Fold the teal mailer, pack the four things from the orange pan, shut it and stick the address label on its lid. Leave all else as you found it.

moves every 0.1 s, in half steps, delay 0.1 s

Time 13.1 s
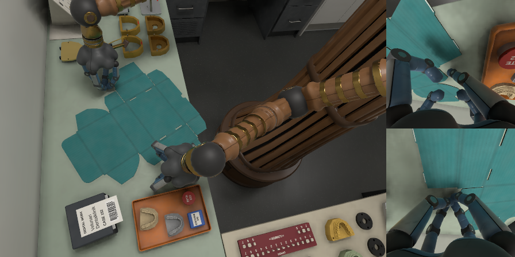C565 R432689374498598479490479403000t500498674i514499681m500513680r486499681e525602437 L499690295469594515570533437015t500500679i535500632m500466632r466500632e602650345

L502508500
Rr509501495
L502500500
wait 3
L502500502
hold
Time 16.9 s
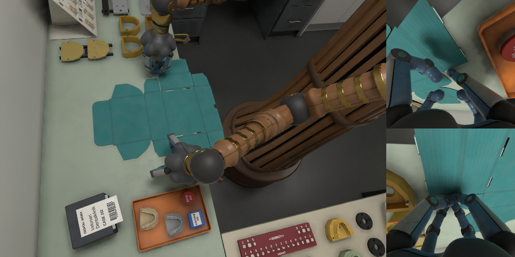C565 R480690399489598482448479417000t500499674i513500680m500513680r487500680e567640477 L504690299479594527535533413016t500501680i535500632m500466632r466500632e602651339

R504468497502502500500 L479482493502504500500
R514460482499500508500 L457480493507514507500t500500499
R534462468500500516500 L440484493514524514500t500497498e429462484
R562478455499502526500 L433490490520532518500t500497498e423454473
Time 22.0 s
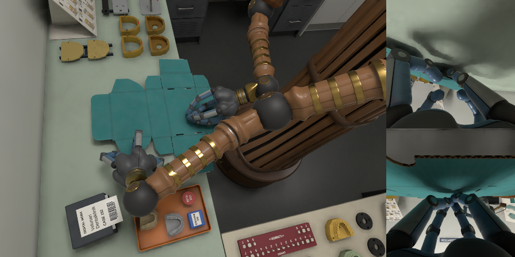C565 R515688345416550482480439423000t500499674i513500680m500513680r487500680e588655461 L466690306477575561485559421015t500500679i535500632m500466632r466500632e568628323

R480516498 L502482500
R494518499 L502464498500502500500
R498516500 L508442501500508500500
L510428501500512500500e480478502
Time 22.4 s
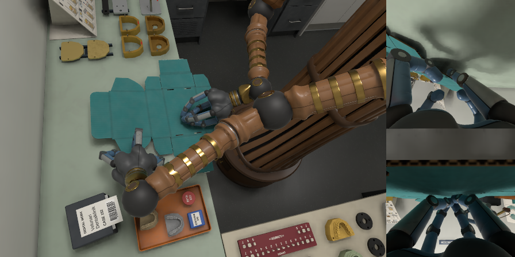C565 R513689344416550481481438424000t500499673i512503679m499514680r487500680e588655461 L467683306478575562483559421015t500501679i535500632m500466632r466500632e568627323

R496514500 L514434502500514500500e480478502
Ri488498493 L518444502500516498500
Ri488499493 L522450503500514498500e496496485
L515454496500510502500t500497498e513516457
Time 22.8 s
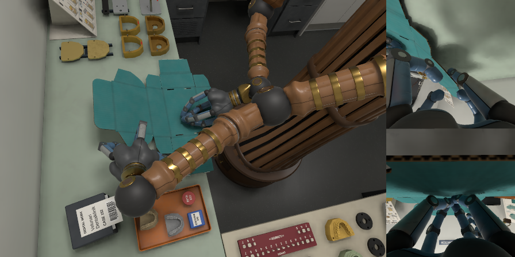C565 R513689344416550480481438424000t500500673i511503679m499514680r487501680e587655461 L471670307485576563475559423017t500502680i535500632m500466632r466500632e566625324

Ri488499493 L509468493500508502500e526526433
Ri488500492 L514484500502506498500t500496497e531528427
L517492508506506499500e529522445
Ri487500492 L517492508t500496498e516512468
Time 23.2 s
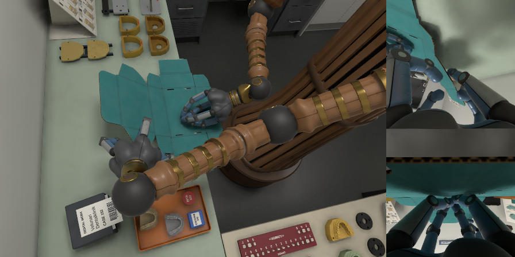C565 R513689344416550480481438424000t500500673i511503679m499514680r487501680e587655461 L474665307488576564471559424015t500500678i535500632m500466632r466500632e573631311

L513490506504504500500t500496498e508504481
L512488503502504500500e507502479
L510486503502504500500t500497499e507502473
L512488501502504500500t500498499e510504469
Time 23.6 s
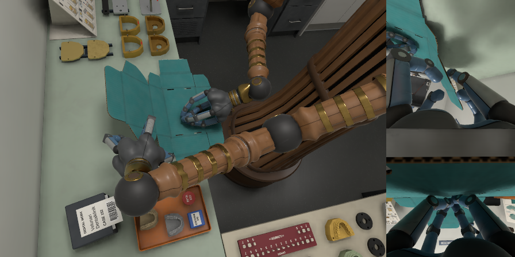C565 R513689344416550480481438424000t500500673i511504679m499514680r487501680e587655461 L476663308490576564469559426015t500500679i535500632m500466632r466500632e575633306

L512488501502504500500e510502471
L512486503500504500500e507500475
L516484504500504500500e510502471
L532478506502506500500e526510455
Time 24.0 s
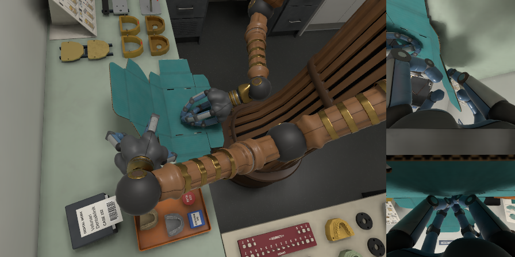C565 R513689344416550480481438424000t500500673i511504679m499514680r487501680e587655461 L479661309491576564467559426015t500501679i535500632m500466632r466500632e578634301

L547470508502508500500e539516442
L561470511502508498500e547518441
Ri487500492 L575474515t500496498e558526449
L584480518e569532460
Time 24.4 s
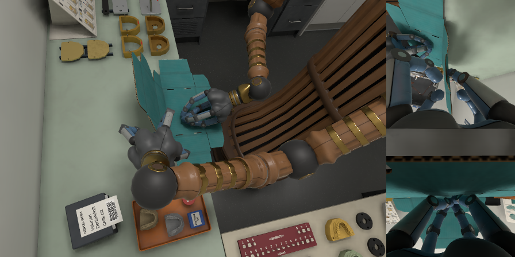C565 R513689344416550480481438424000t500500673i511504679m499514680r487501680e587655461 L492655312494576564464558427015t500500679i535500632m500466632r466500632e590639289

L590490521e574534471
L590500521e575532481
L588514519e575534493
L584524518t500499499e574534503
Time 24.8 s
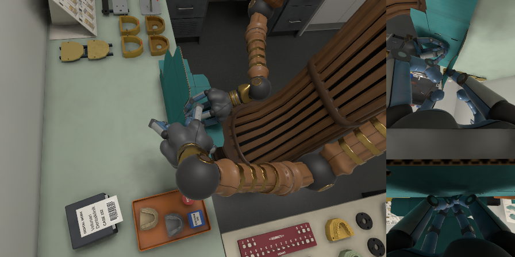C565 R513689344416551480481438424000t500500673i511504679m499514680r487501680e587655461 L511655316494576565464558428013t500498678i535500632m500466632r466500632e607648285

L578534517e573532511
R498512500 L571540514e568530518
L561542513e560526523
Ri487500492 L549538510t500501501e548520520
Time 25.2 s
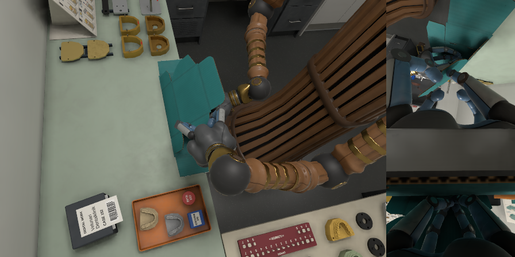C565 R513689344416551480481438424000t500500673i512504679m499514680r487501680e587655461 L527663319494575565464559428013t500498677i535500632m500466632r466500632e623655290

L533528508e531512514
Rm501489494 L520516504t500502501e515506506
Rm501485491 L508508503t500503501
hold
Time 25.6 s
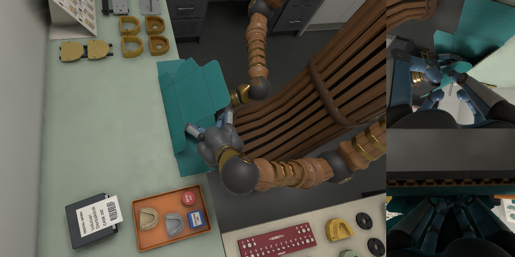C565 R513689344416550480481438424000t500500673i511504679m499514680r487501680e587655461 L532667320494575566464560428013t500498677i535500632m500466632r466500632e628657293

Rm501486492 L502500502t500503502
Lt500502502
Lt500502502
Lt500503502e504496484
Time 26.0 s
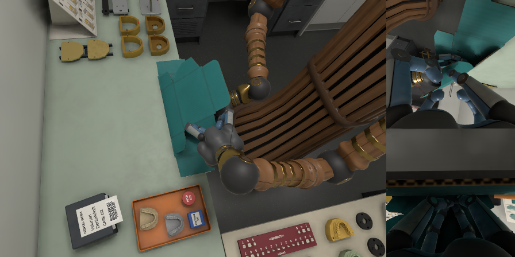C565 R513689344416550480481438424000t500500673i511504679m499513680r487501680e587655461 L532667320495575565464560428013t500499678i535500632m500466632r466500632e628657293

Le508492471
Lt500501500e508490467
Le508490467
Lt500503501e508490465
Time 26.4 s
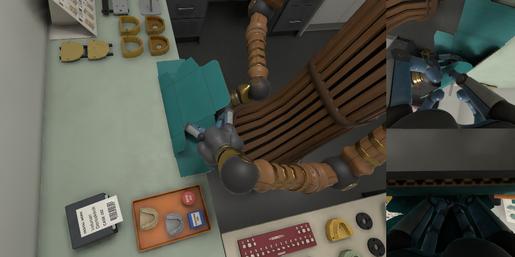C565 R513689344416550480481438424000t500500673i511504679m499513680r487501680e587655461 L532667321495576565464559428015t500500679i535500632m500466632r466500632e630655286

Le508488463
Lt500502501e509484461
Rm501486492 Le507482457
Le507482455
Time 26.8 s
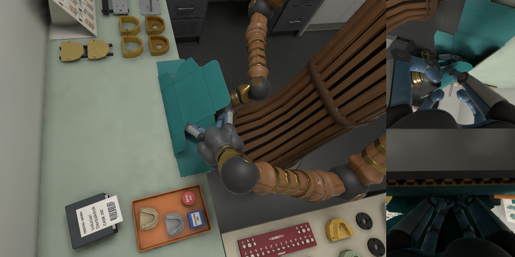C565 R513689344416550480481438424000t500500673i511504679m499513680r487501680e587655461 L532667321495576565464559428016t500501679i535500632m500466632r466500632e632652277

Le507480455
Le506476452
Le506474452
Lt500501500e506472452
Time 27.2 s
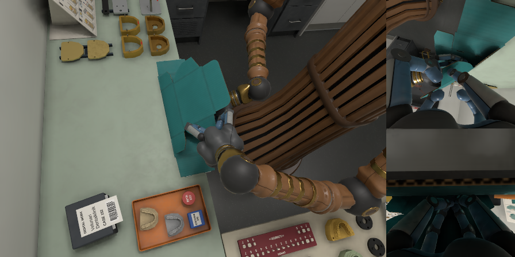C565 R513689344416550480481438424000t500500673i511504679m499513680r487501680e587655461 L532667320495576565464559428016t500501679i535500632m500466632r466500632e634647267

Lt500500501e504470450
Lt500499500e502468450
Rm501485492 Le502466450
Lt500502501e500462452
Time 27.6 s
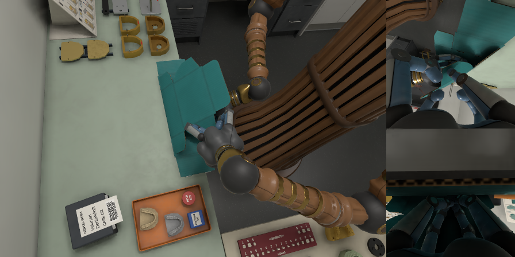C565 R513689344416550480481438424000t500500673i511504679m499513680r487501680e587655461 L532667320495576565464559428015t500500679i535500632m500466632r466500632e634639256

Lt500501500e497460453
Lt500501500e497458453
Lt500500499e495458455
Le493456455
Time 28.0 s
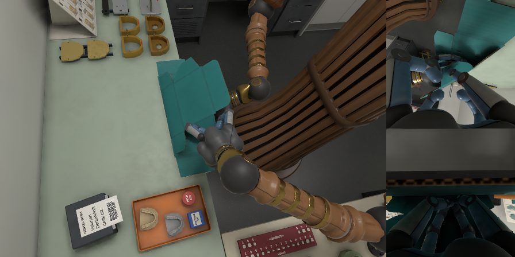C565 R513689344416550480481438424000t500499673i511504679m499513680r487500680e587655461 L532667320495576565464559428016t500501679i535500632m500466632r466500632e634630245

Lt500499500e493454457
Lt500499500e491452459
Le488450462
L502500502e488450464
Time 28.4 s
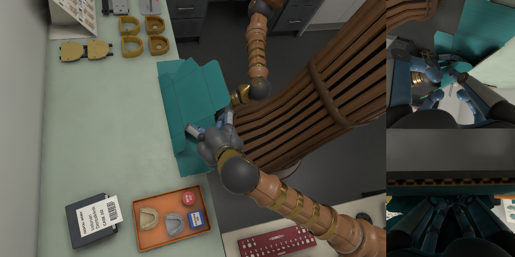C565 R513689344416550480481438424000t500499673i511504679m499513680r487500680e587655461 L532667320495576565464559428015t500501679i535500632m500466632r466500632e632619236

Le486448466
L492492499t500499500e481460476
L478480497e475478489
L458466495500498500500e462482497
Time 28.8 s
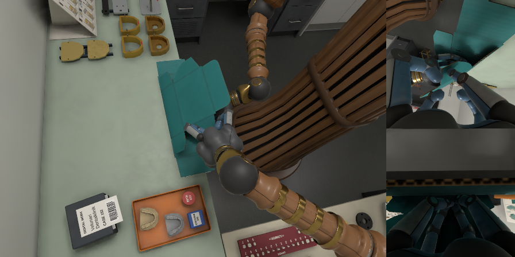C565 R513689344416550480481438424000t500499673i511504679m499513680r487500680e587655461 L529665320495575565464560428015t500500679i535500632m500466632r466500632e628611231

L437454490t500501500e446474500
L421452485500498500500t500501500e433470504
L412458481e426470509
L415468472500498502500e432470510
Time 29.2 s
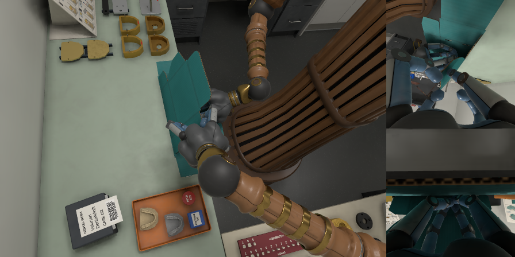C565 R513689344416550480481438424000t500499673i511504679m499513680r487500680e587655461 L513656316494576565465560428015t500500679i535500632m500466632r466500632e613604232

L424478459e446474510
L466490446500492500500e492490497
L519502440502482498500e550508482
R499502506502500500500 L565512457502470496500e602526474
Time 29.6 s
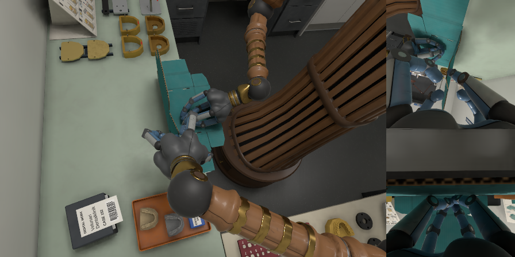C565 R513689344416551480481438424000t500499673i511504679m499513680r487500680e587655461 L505654305491575565470561426015t500500679i535500632m500466632r466500632e612601230

R496488514502496498500 L594516489503460494500e629536479
R489486523500492484500 L605520515503454492500e640542490
R486488531498488466500 L602520524503452492500e639540502
R486492535495486455500 L592526535503452492500
